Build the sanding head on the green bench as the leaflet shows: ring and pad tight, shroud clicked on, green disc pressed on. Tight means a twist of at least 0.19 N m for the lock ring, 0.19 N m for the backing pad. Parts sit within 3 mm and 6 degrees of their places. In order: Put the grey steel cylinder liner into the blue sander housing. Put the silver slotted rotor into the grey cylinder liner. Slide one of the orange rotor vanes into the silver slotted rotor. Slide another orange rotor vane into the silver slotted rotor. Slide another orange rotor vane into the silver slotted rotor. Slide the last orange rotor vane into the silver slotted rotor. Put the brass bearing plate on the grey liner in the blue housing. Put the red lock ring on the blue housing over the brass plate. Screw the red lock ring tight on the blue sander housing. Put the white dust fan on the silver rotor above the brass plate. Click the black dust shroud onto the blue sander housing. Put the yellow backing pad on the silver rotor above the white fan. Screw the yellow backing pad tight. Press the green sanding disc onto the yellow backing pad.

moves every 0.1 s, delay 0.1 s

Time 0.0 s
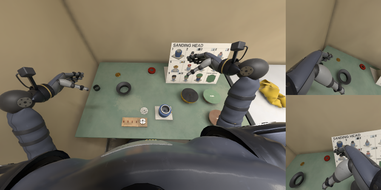C560 R559586340427565520526499597096t515488623i521606624m504606625r487607622l472604602e591618256 L424594322572560536551490414096t515512623i521394624m504394625r487393622l472396602e405620226

hold
R500497500 L500497500
R500490500e500491500 L500490500e500491500
R500484500e499483499 L500484500e501482499
R500482500e499481498 L500483500e502481498
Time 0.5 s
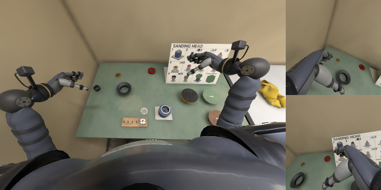C561 R559586340427565520526499597096t515488623i521606624m504606625r487607622l472604602e591619256 L424593322572560536551490414096t515512623i521394624m504394625r487393622l472396602e404621227

R500487499e499486499 L500487499e501486499
Re500494499
hold
hold
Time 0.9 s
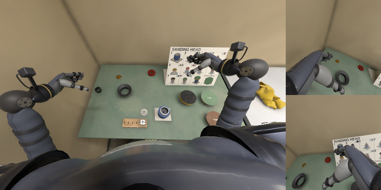C560 R559587340427565520526499597096t515488623i521606624m504606625r487607622l472604602e590618256 L424594322572560536551490414096t515512623i521394624m504394625r487393622l472396602e405620226

hold
R500499500
B500500499
B498500491
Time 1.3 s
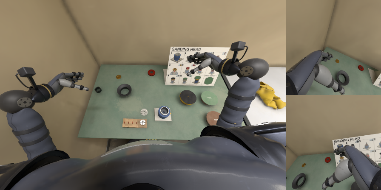C560 R559586340427565520526499597096t515488623i521606624m504606625r487607622l472604602e591618256 L424594322572560536551490414096t515512623i521394624m504394625r487393622l472396602e405620226

B494500476
R501500499 L501499500 B491500460
R503499497 L503499499 B488501447
B485501437
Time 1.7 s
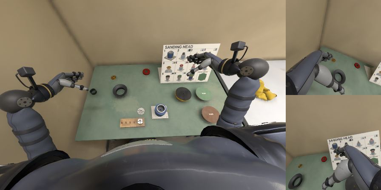C561 R559586340427565520526499597096t515488623i521606624m504606625r487607622l472604602e590618258 L424594322572560536551490414096t515512623i521394624m504394625r487393622l472396602e405620225

B484501432
R500500499 B484501431
B484501433
B485501440
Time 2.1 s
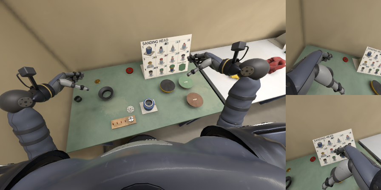C560 R559586340427565520526499597096t515488623i521606624m504606625r487607622l472604602e590618259 L424594322572560536551490414096t515512623i521394624m504394625r487393622l472396602e404620225

B488501450
B491500462
R498500501 B495500477
L498500501
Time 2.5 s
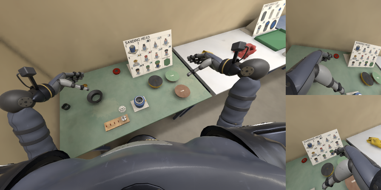C560 R559586340426565520526499597096t515488623i521606624m504606625r487607622l472604602e590618257 L424594322572560536551490414096t515512623i521394624m504394625r487393622l472396602e404620226

R497500502 L497500500
hold
L500500500
hold
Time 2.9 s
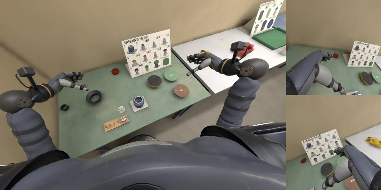C561 R559586340427565520526499597096t515488623i521606624m504606625r487607622l472604602e591618256 L424594322572560536551490414096t515512623i521394624m504394625r487393622l472396602e405620226

hold
hold
hold
hold
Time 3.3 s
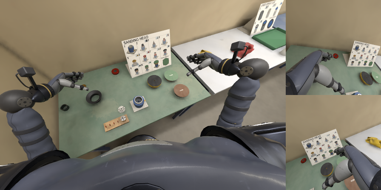C560 R559586340427565520526499597096t515488623i521606624m504606625r487607622l472604602e591618256 L424594322572560536551490414096t515512623i521394624m504394625r487393622l472396602e405620226

Li499500500m500510500r500504501
Li497500500m500534493r500524499l501512505
Li495500500m501555471r501558481l505543504
Li495500500m502549457r502559455l507563480
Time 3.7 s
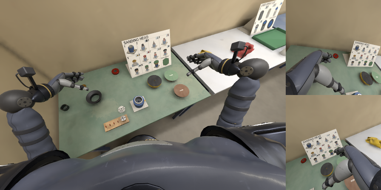C560 R559586340427565520526499597096t515488623i521606624m504606625r487607622l472604602e591618256 L424594322572560536551490414091t515512623i519394624m504418622r487410622l473403606e405620227

Lm502527462r502538451l505550456
Lm501508480r502511468l503522458
Lm500502492
Lm500500495
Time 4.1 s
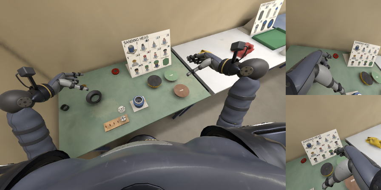C560 R559586340427565520526499597096t515488623i521606624m504606625r487607622l472604602e591618256 L424594322572560536551490414072t515512623i515395624m506457579r490461572l479462565e405620226

Lm500500496r500500498l501500498
Lr500500498l500500498
Lr500500498l500500498
Lr500500498
L501503503499499499500l500499499
L502508508498497499500e501500503
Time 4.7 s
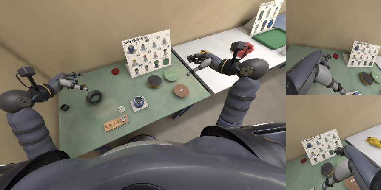C560 R559586340427565520526499597096t515488623i521606624m504606625r487607622l472604602e591618256 L424594322572560536551490415072t515512623i515395624m506457575r490461568l479462561e405620226

L504513514496494498500r500499499l500499499e500500505
L506518518495492498500e501501507
L509523522494491498500r500499499e503501509
L512527525494490498500e503501511
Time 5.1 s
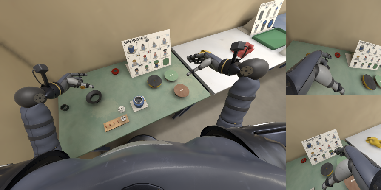C560 R559586340427565520526499597096t515488623i521606624m504606625r487607622l472604602e591618256 L426600329570560539558483421072t515512623i515395624m506457575r490460567l479461560e405621229

L516530526494489500500e503501512
L519532525495488501500e504501513
L522532524497488502500e504501512
L525531522499490504500e504501513
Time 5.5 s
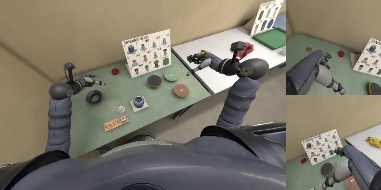C561 R559586340427565520526499597096t515488623i521606624m504606625r487607622l472604602e591618256 L433614340563563545571477433072t515512623i515395624m506457575r490460566l479461560e407621234

L527529518501491506500e505501513
L529526515503493506500e505501512
L529522512505495506500e504500511
L529518509506497506500e503499510
